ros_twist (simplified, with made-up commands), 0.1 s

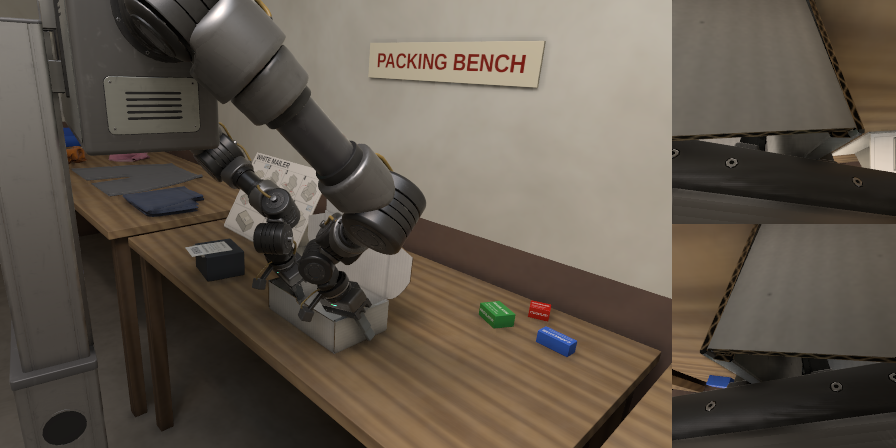R 465 -106 24, 49 -16 -86, -14 96 -25, 26. L 427 145 23, 43 27 -86, -14 96 24, 25. Base. Camera -97 -848 583, 51 80 -32, 85 -53 4

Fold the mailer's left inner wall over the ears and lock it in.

right_twist: {linear: {x: 0.000, y: 0.003, z: 0.011}, angular: {x: 0.02, y: 0.06, z: -0.01}}
right_gripper: {position: 0.024}
left_twist: {linear: {x: -0.002, y: 0.002, z: 0.013}, angular: {x: -0.03, y: 0.04, z: 0.01}}
left_gripper: {position: 0.024}
cmd_vel: {linear: {x: 0.000, y: 0.000}, angular: {z: 0.00}}
